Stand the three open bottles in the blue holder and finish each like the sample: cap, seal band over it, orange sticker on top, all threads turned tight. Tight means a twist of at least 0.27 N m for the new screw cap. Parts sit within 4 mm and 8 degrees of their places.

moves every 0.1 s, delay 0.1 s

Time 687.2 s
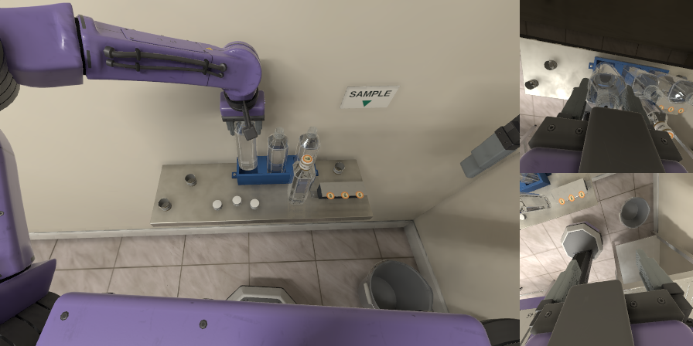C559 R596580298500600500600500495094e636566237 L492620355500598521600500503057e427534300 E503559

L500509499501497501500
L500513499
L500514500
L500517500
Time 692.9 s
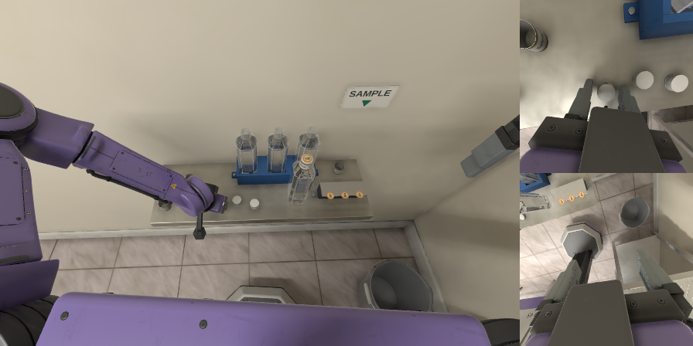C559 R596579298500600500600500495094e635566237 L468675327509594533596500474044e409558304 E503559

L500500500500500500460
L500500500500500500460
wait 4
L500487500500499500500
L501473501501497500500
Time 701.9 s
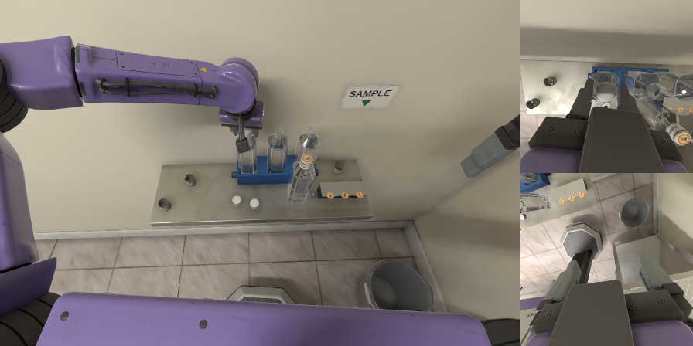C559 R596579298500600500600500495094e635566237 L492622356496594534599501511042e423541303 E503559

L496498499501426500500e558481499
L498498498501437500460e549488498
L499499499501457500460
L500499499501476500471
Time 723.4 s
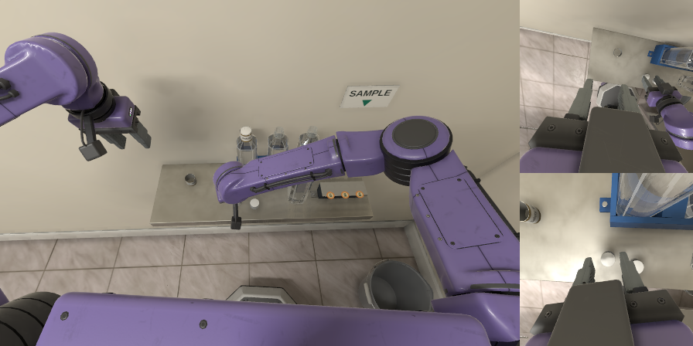C559 R483665330491594533597500525044e563577306 L432604331500598521600500504045e372563264 E503559

R501515501501500500500
R501520501
R500521501
R500519500
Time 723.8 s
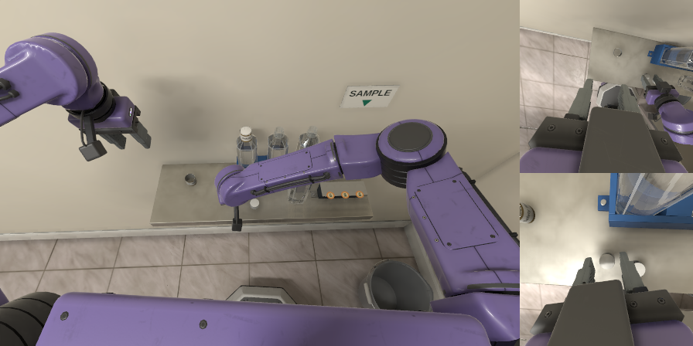C559 R483669330492594533597500525044e562579306 L432604331500598521600500504045e372563264 E503559

R500517499
R501512500
R500507500
hold
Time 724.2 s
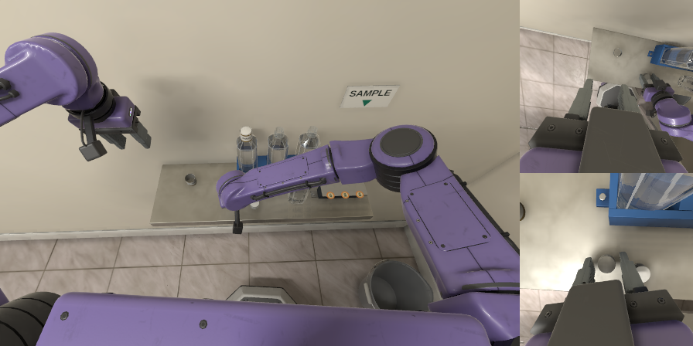C559 R483674330491594534597500525044e561582306 L432604331500598521600500504045e372563264 E503559

hold
hold
R500500500500500500460
R500500500500500500460
R500500500500500500467
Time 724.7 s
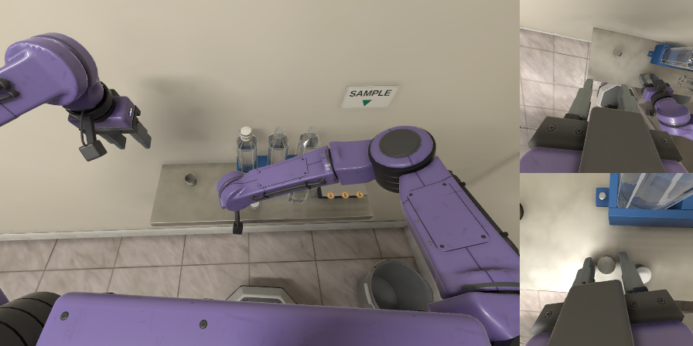C559 R483675330491594534597500525029e561582306 L432604331500598521600500504045e372563264 E503559

hold
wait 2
R501486500500499501500e506495501
R501472500501497501500e511485502
R503456501502491502500e523477502
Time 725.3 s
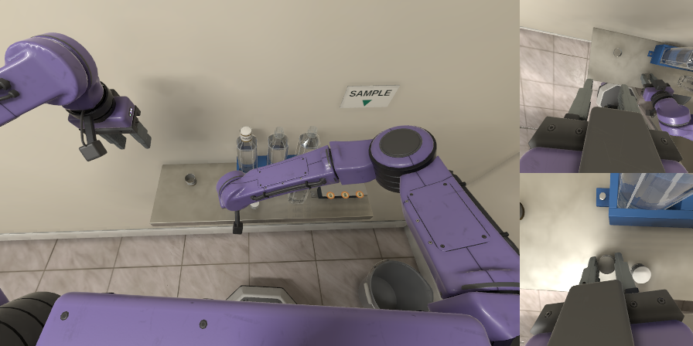C559 R483672330491594534597500526029e562581306 L432604331500598521600500504045e372563263 E503559

R506449502503484504500e531471501
R510445504504479505500e542470499
R515445505505476506500e547473495
R519446507506476506500e552475490 Le500500500
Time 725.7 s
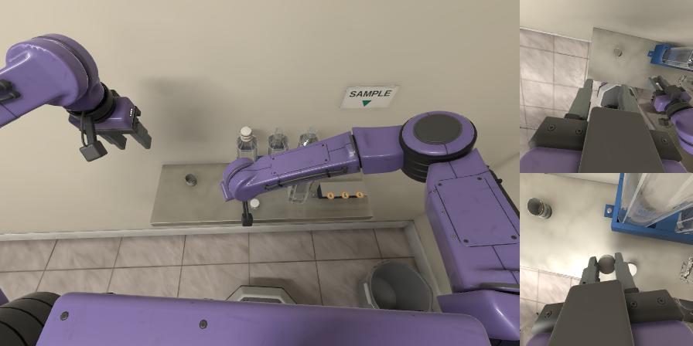C559 R485656331480592534590503544029e573573306 L432604331500598521600500504045e372563264 E503559

R523448508506475506500e555479486
R525450509506476506500e555480482
R527450510505475505500e553485479
R528451511505476505500
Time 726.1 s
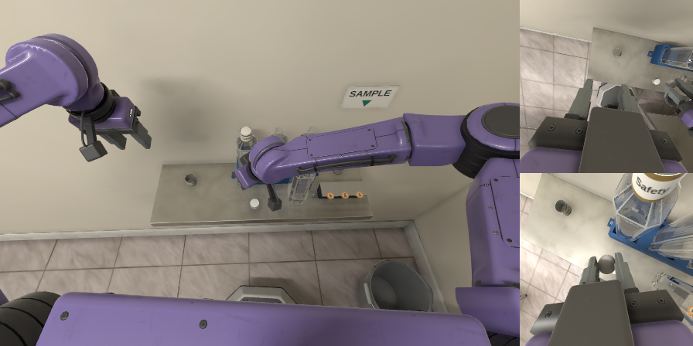C559 R492640333465588533575505566029e590566301 L432604331500598521600500504045e372563263 E503559

R530453513505475505500
R531455515505475506500
R532457517506475506500
R533459520506475506500e535506475
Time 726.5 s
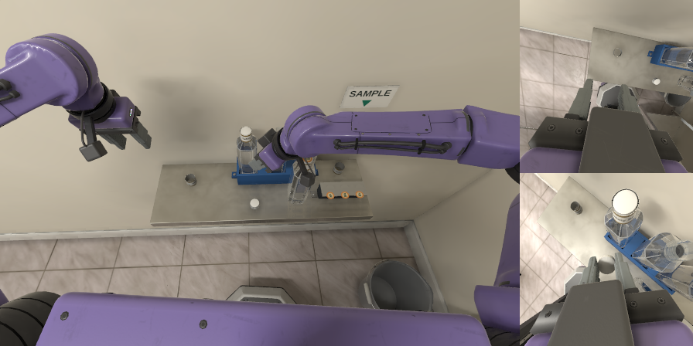C559 R501628337454585527558505581029e601564295 L432604331500598521600500504045e372563263 E503559

R533461523506475506500e529509478
R533466528505475506500e521514484
R531473533505475506500e512515491
R524483535505477506500e500515501
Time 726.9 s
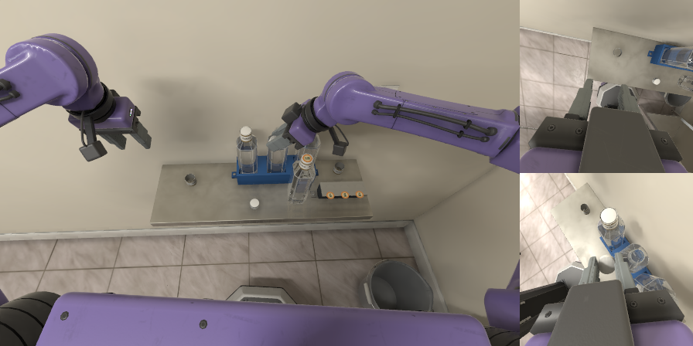C559 R511616344443580519535503594029e611566288 L432604331500598521600500504045e372563264 E503559

R516492534505481505500e494517507
R508498524504487503500e492513507
R503500514502493502500e494508504
hold
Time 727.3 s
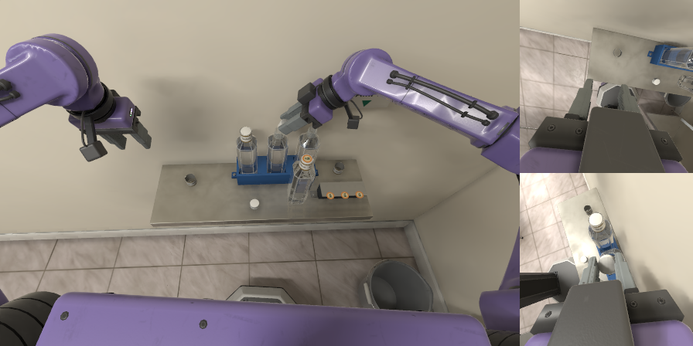C559 R516613354436576510515500599029e610571289 L432605331500598521600500504045e372563263 E503558

hold
hold
hold
R498506501500500499500
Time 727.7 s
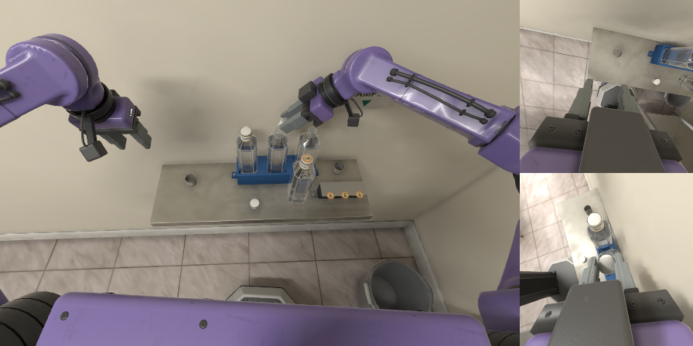C559 R516613355436576510514500599029e610571289 L432604331500598521600500504045e372563264 E503559

R497511502
R496513502 L500500500
R497511502500500499500
R496507501
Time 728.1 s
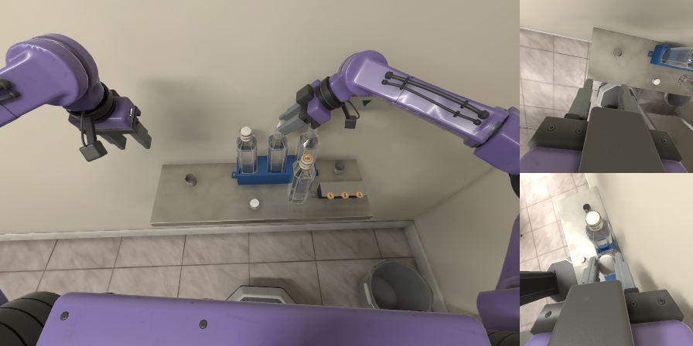C559 R515616355436577509514500599029e609572290 L432604331500598521600500504045e372563263 E503559

R495504501
R494502500
R494501500500500499500
R495501500499500495500
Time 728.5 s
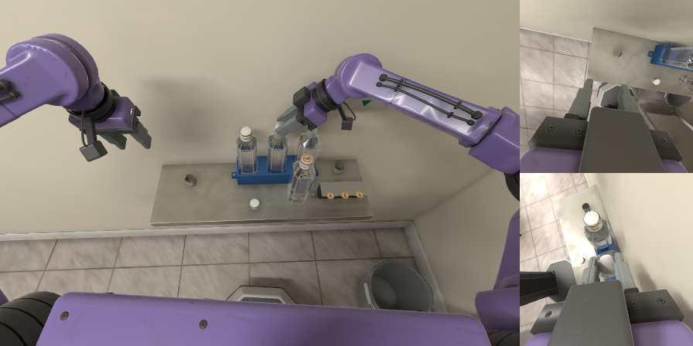C559 R514617356437577509514499599029e608572291 L432604331500598521600500504045e372563264 E503559

R496502501498500489500
R497503500497500483500
R498504500497500478500
R500505500497500477500
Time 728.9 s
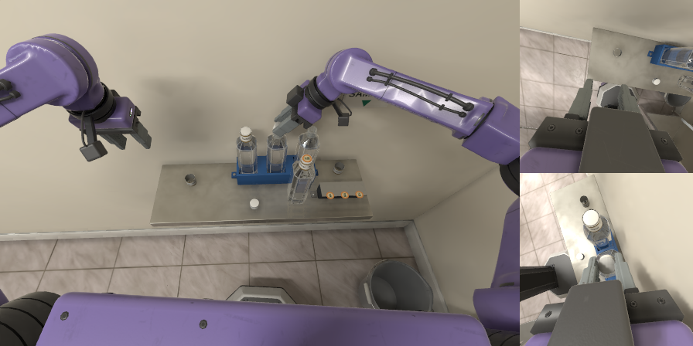C559 R512618356448585507514500599029e602567295 L432604331499598521600500504045e372563263 E503559

R502504500498500478500e473479513
R503503500498500484500e479488510
hold
hold
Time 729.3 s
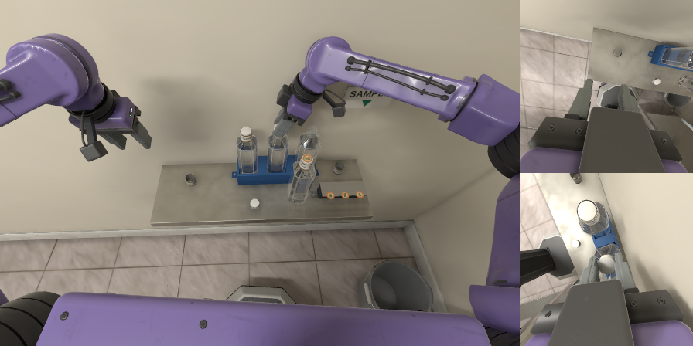C559 R513619356466594505514500599029e595562298 L432604331500598521600500504045e372563264 E503559

hold
hold
hold
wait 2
R499500500
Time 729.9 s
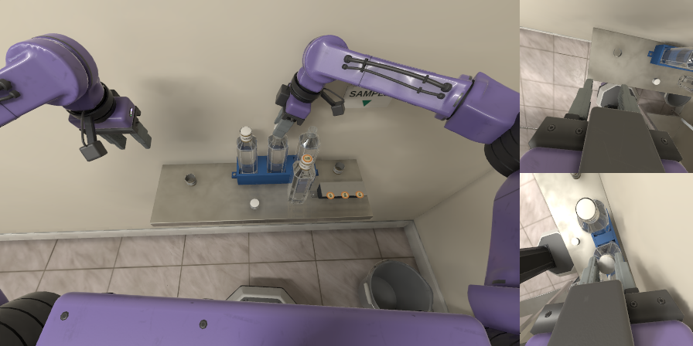C559 R513619356467594505514500599029e595562298 L432604331500598521600500504045e372563263 E503559

hold
R499500499
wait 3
R500503500
R500506500500502500500
R500507501500513500500
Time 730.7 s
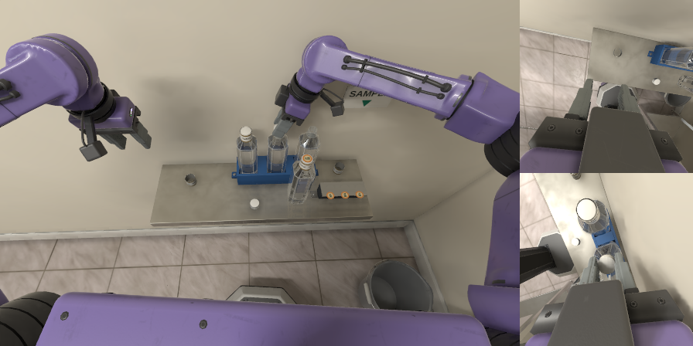C559 R513620355467594505514500599029e595562298 L432604331500598521600500504045e372563263 E503559

R500506501500527500500
R501503502501546500500e504480494
R502502501501560499500
R502502501501570500500e488463496
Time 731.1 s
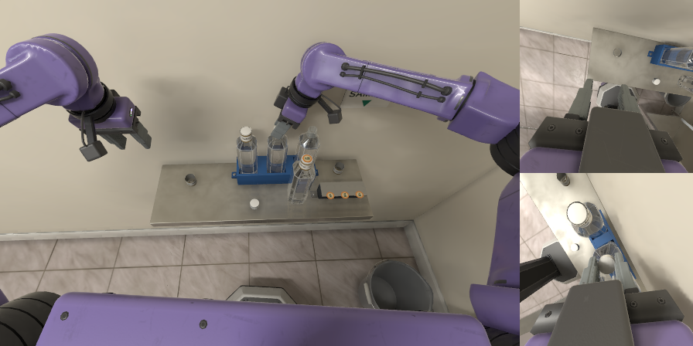C559 R513621356468594512535500594029e595560298 L432604331500598521600500504045e372563264 E503559

R502502502500575500500
R502502502500578500500e460456501
R503502501500579499500
R503502501501579499500e441464502
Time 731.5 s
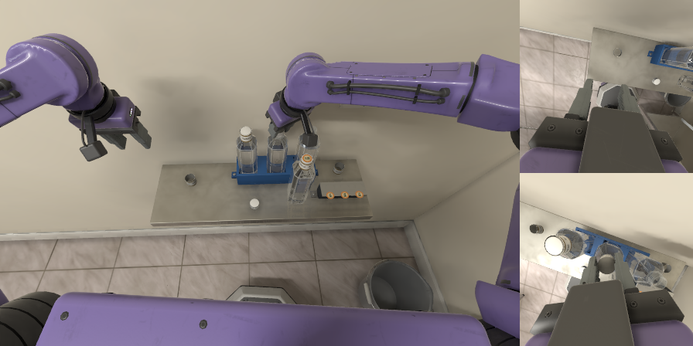C559 R513621356485594531590500544029e590547297 L432604331499598521600500504045e372563264 E503559

R503502500501577500500
R503502500501573500500e440481501
R502502499500566500500
R501502499500554500500
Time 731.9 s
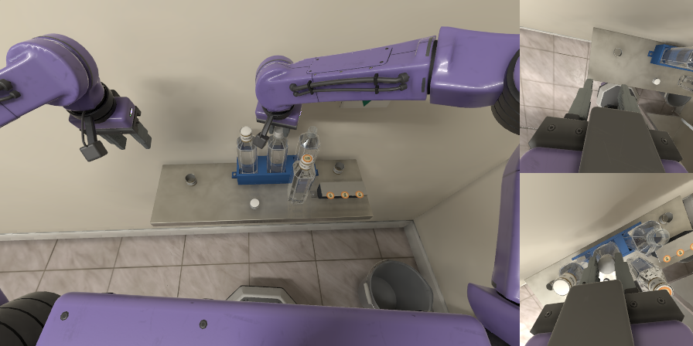C559 R514621357513594532593500464029e572537297 L432604331500598521600500504045e372563264 E503559

R500502499500541499500
R500502500500526499500e479502500
R500502500500514500513
hold
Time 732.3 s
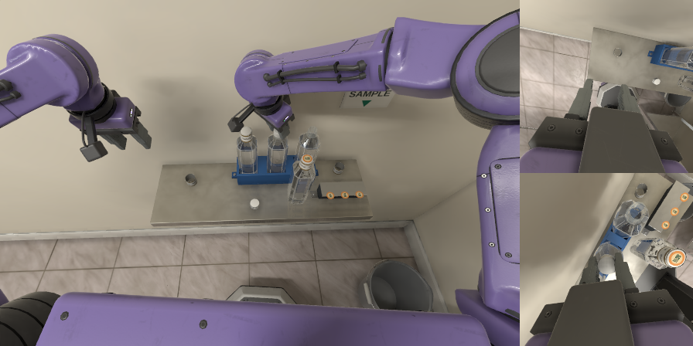C559 R515622356527594522564500423029e560535297 L432604331500598521600500504045e372563264 E503559

hold
hold
R499499499500497500500
R499499500500482500500
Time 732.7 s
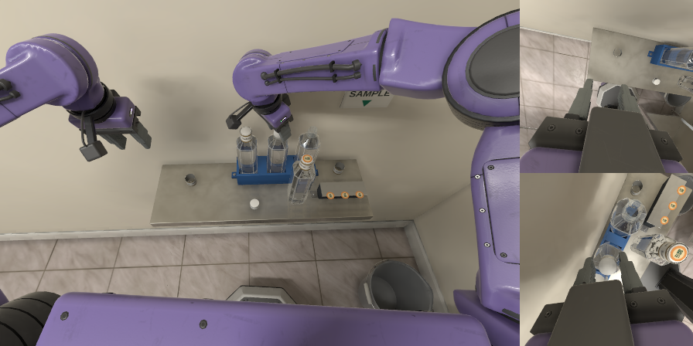C559 R515622356528594521560500420042e559536297 L432604331500598521600500504045e372563263 E503559

R499499500499463500500e529501500
R499500501499443500500
R499500501499430500500e560515502
R498500501500422500500
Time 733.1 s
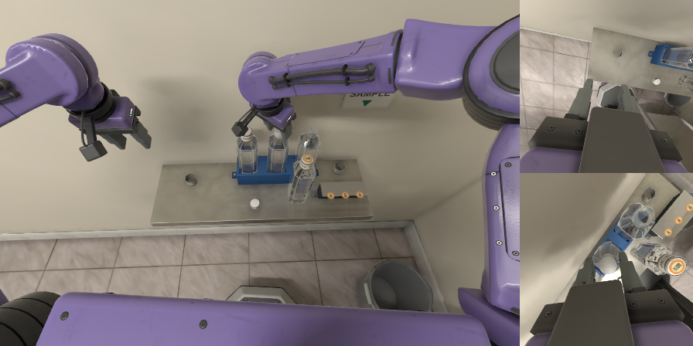C559 R515622356521594527581499441042e566536297 L433604331500598521600500504045e372563263 E503559

R497500500500419500500e567532500
R497500500500418500500
R498500499500418500500e552544498
R499500499500419500500
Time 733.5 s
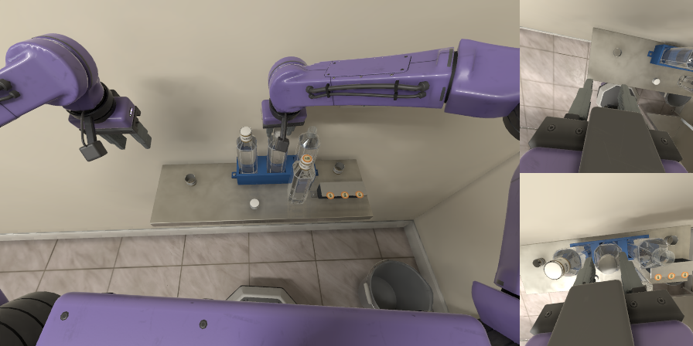C559 R513622356494594533598499520042e585544297 L432604331500598521600500504045e372563264 E503559

R499500499500420501500e527546501
R499500499500427501500
R500500499500437501460e504533505
R499500499501457501460
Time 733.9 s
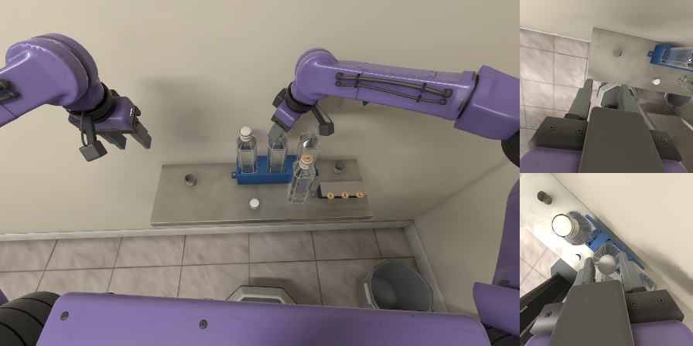C559 R513622356470594514542500591042e595560298 L432604331500598521600500504045e372563263 E503559

R500500499501475501463
hold
R499500499500499500500
R500500500500512500500
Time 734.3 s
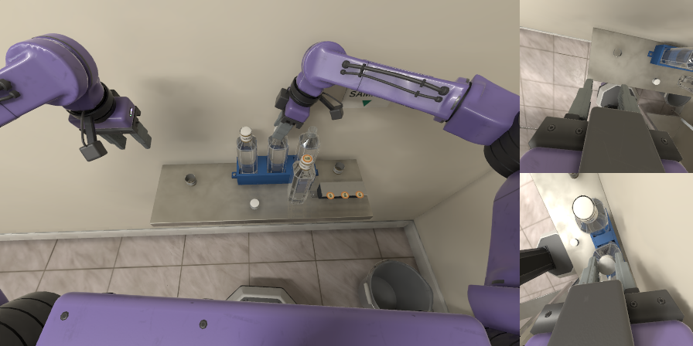C559 R513622356467594505514499599029e595562298 L432604331500598521600500504045e372563263 E503559

R500500501500528500500e504489496
R500500501500546500500
R501500501500560500500e497471495
R501500501501570501500
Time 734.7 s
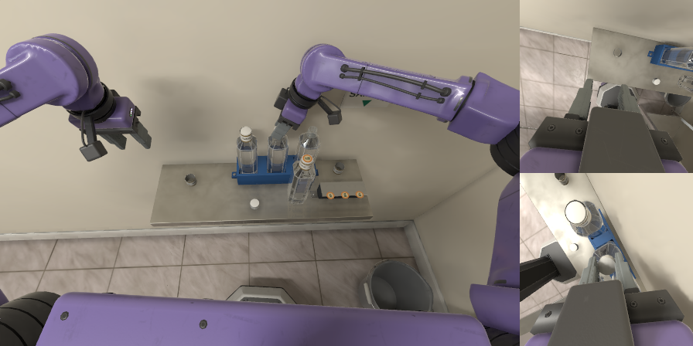C559 R513622356469594512535499594029e596560298 L432604331500598521600500504045e372563263 E503559

R502500501501575501500e475457498
R502500501501578501500e461456500
R502500501501579500500e450459501
R502500501501579500500
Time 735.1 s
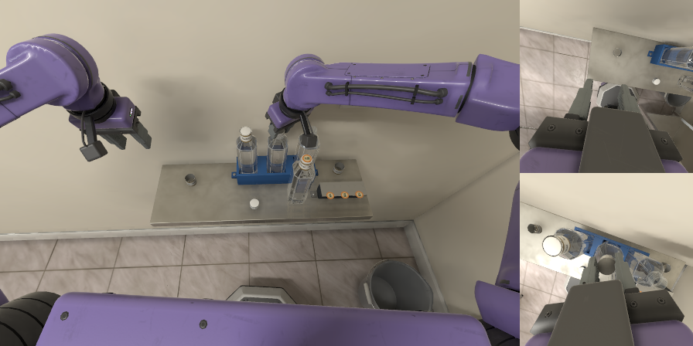C559 R514622356490594532594499534029e586544297 L432604331499598521600500504045e372563264 E503559

R502500500501577500500e439472501
R502500500501573500500
R502500499502567500500e446489499
R501500499502555500500
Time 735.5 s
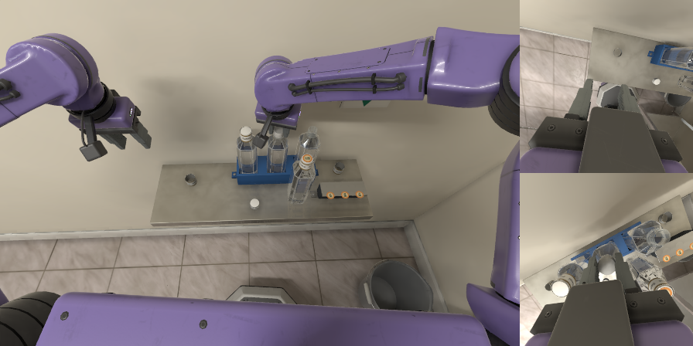C559 R515622356516594530590498456029e567536297 L432604331500598521600500504045e372563264 E503559

R501500499501541500500
R500500499501525500500
R500500500
hold
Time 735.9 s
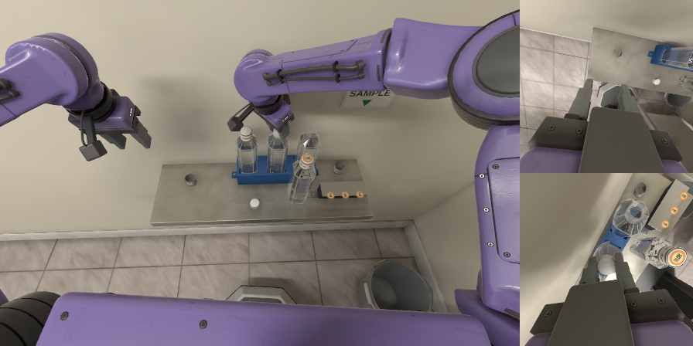C559 R515622356528594520562499422029e559536297 L432604331500598521600500504045e372563264 E503559

hold
hold
hold
hold
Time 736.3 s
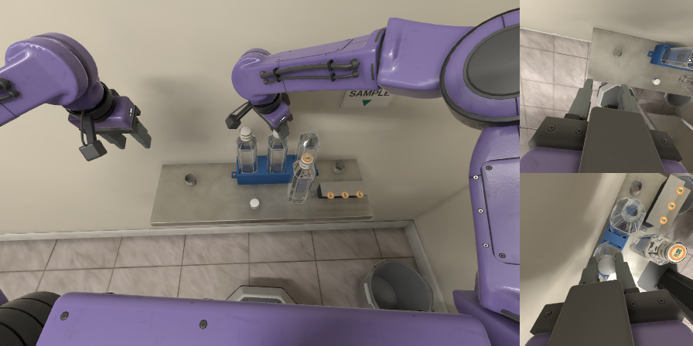C559 R515622356528594520561499420029e559536297 L432604331500598521600500504045e372563264 E503559

R500500501
hold
hold
R500500501501501501513
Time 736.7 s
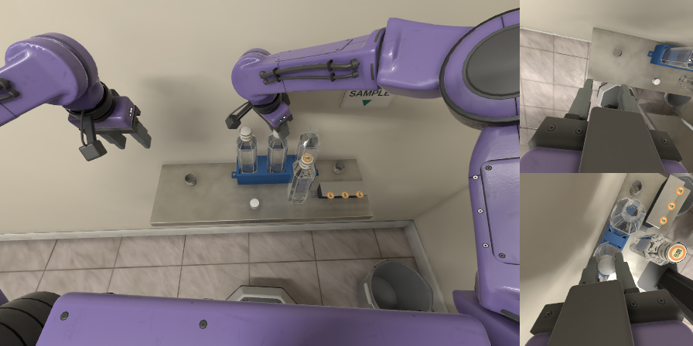C559 R515622356528594520561498420029e559536297 L432604331500598521600500504045e372563264 E503559

hold
hold
hold
R500500500500490500500
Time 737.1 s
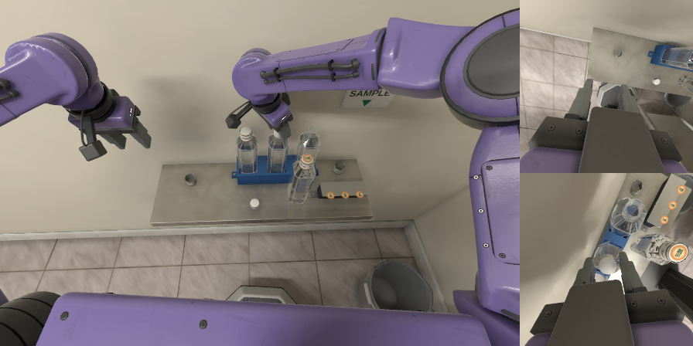C559 R515622356528594520560499420042e559536297 L432604331500598521600500504045e372563263 E503559

R500500500500472500500e522500501
R499500501500452500500
R499500501500435500500e555509502
R498500501500426500500
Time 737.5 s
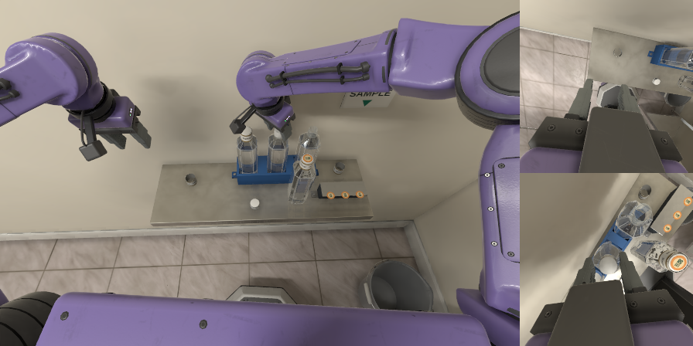C559 R515622356523594526576499435042e564536297 L433604331500598521600500504045e372563263 E503559

R498499500500421500500e567528501
R497499500500419500500
R497499499500418500500e558545499
R498500499500418500500
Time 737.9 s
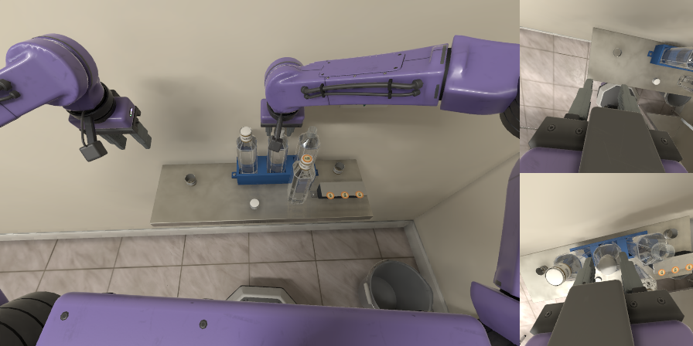C559 R514622356497594534600499509042e583542297 L432604331500598521600500504045e372563264 E503559

R499500499500418500500
R500500499500423500500e520543502
R500500499500431501500
R499500499500447501460
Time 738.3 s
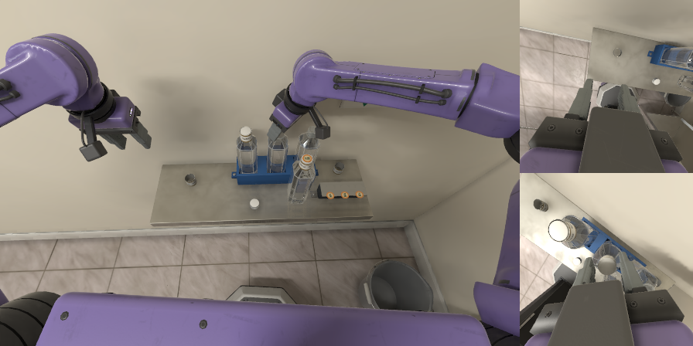C559 R513622356472594517550500587042e595559298 L432604331500598521600500504045e372563263 E503559

R499500499501467501460
R499500499501483501471
hold
R500500500500505500500
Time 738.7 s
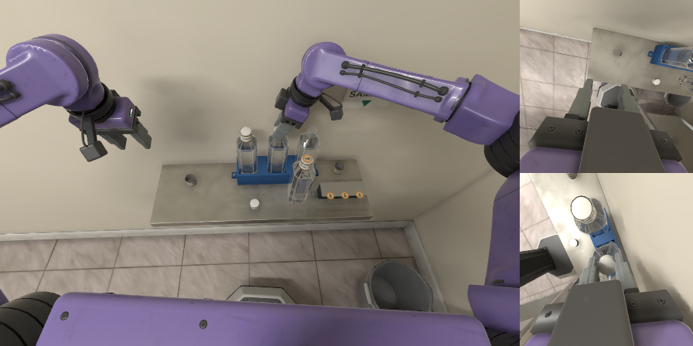C559 R513622356467594506515499599029e595562298 L432604331500598521600500504045e372563263 E503559

R500500500500519500500e504495497
R500500501500537500500
R501500501500554500500
R501500502500566501500e491465496
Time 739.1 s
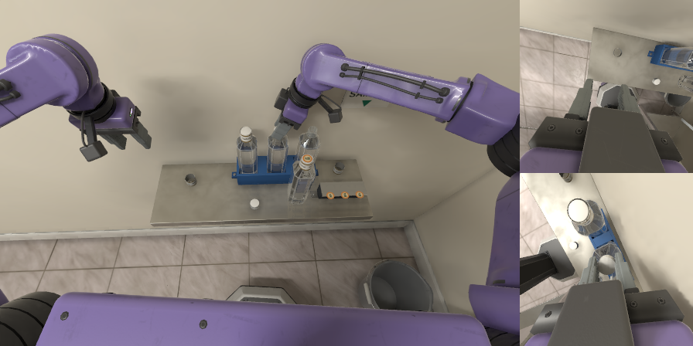C559 R513622356468594510529499596029e596561298 L432604331500598521600500504045e372563263 E503559

R502500501501573501500
R502501501501577501500e468458500
R502501501501579500500
R502501501501579500500e447462501
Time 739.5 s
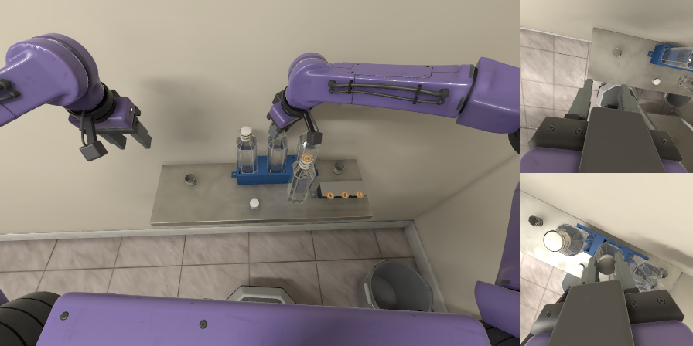C559 R513622356483594529585499553029e591549297 L432604331499598521600500504045e372563264 E503559

R503501500501578500500
R503501500501575500500e440477500
R502501499501571500500
R501500499501561500500e450493500
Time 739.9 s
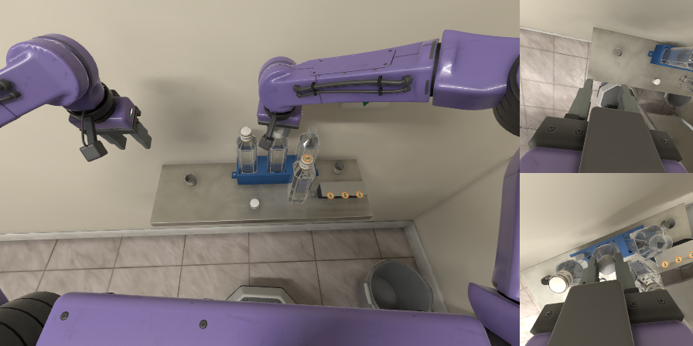C559 R515622357513594531593499464029e570537297 L432604331499598521600500504045e372563264 E503559

R500500499501549500500
R499500499501534500500
hold
hold
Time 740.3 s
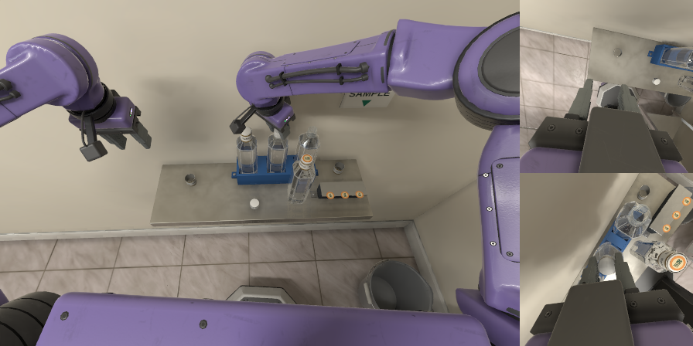C559 R515622356526594523567499426029e561536297 L432604331499598521600500504045e372563264 E503559

R498500500
hold
hold
R498500500500502501514
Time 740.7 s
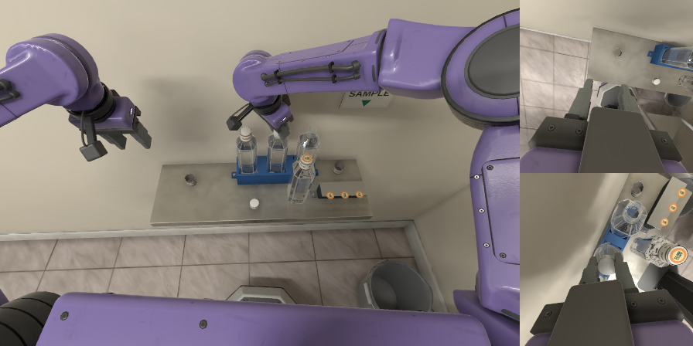C559 R515622356528594521562499421028e559536297 L432604331499598521600500504045e372563264 E503559

hold
hold
hold
R500493497500499500500
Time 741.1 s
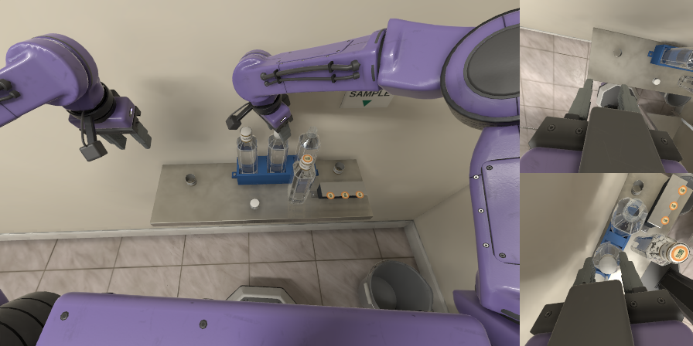C559 R515622356528594521561500421042e559536297 L432604331500598521600500504045e372563263 E503559

R500481494500497500500
R497478482500489500500e514483490
R492487466500479500500e521482489
R487508454499470500500e522488492
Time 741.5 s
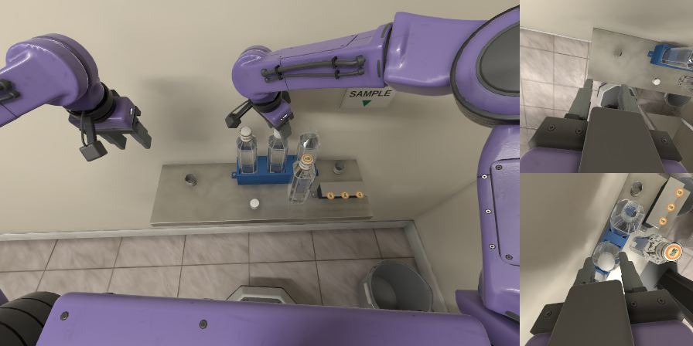C559 R514618354527594522565500424042e562532294 L432604331500598521600500504045e372563263 E503559

R483531453499465500500e517500499
R480549458499463500500e509512508
R478560466499462500500e503523514
R478565471499462500500e499530518
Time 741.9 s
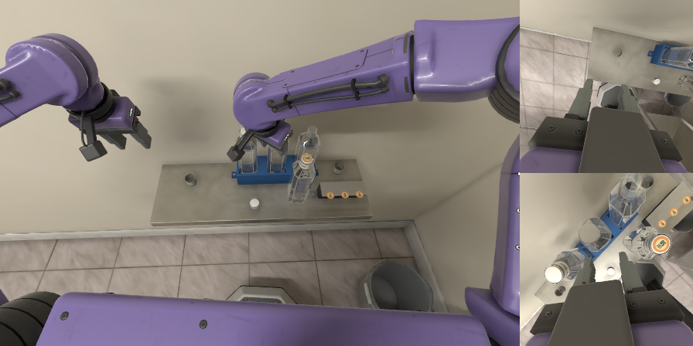C559 R510624342519594529585499447042e565531294 L432604331500598521600500504045e372563264 E503559

R478568474500461500500e496536519
R478569476500461501500e495541520
R478569478500461501500e493545519
R480565481499465501500e494546517
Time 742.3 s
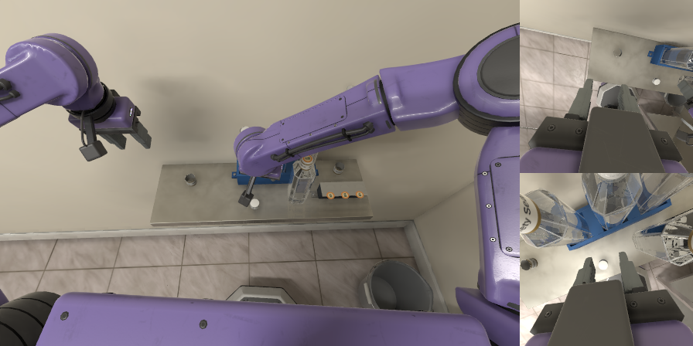C559 R502647332504594534600499491042e564545301 L432604331500598521600500504045e372563264 E503559

R483556485500470501500
R488541490500478500500
R493524494
R497511497500494500500
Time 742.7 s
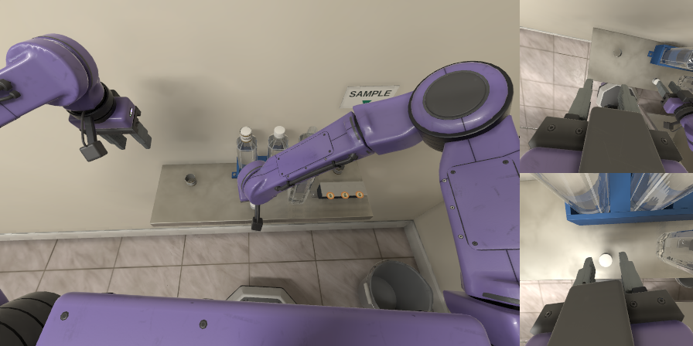C559 R497664328493594533598499522042e562556304 L432604331500598521600500504045e372563263 E503559

hold
hold
hold
hold
hold
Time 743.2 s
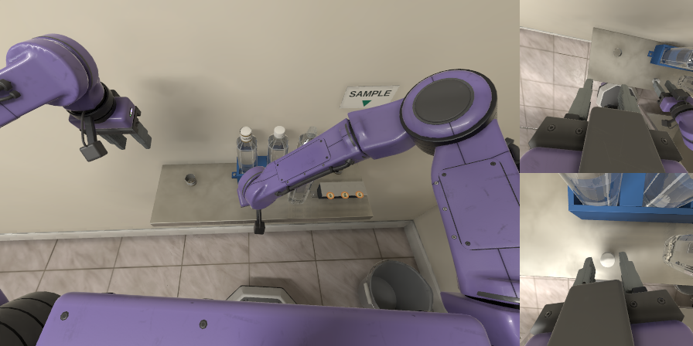C559 R497666327492594533597499525042e562556305 L432604331500598521600500504045e372563263 E503559

R500509500
R500518500500500501500
R500525500
R501525500
